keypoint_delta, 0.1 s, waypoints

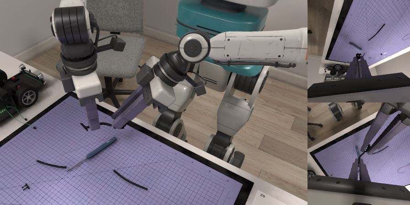R -143 482 450, 0 100 0, 38 0 -92, 6. L -83 474 453, -66 75 -9, 13 0 -99, 15. Camera 601, 1 68 74, 100 -1 0

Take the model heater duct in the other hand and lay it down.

R500500500493500520509500479 L500499501499500505500500494
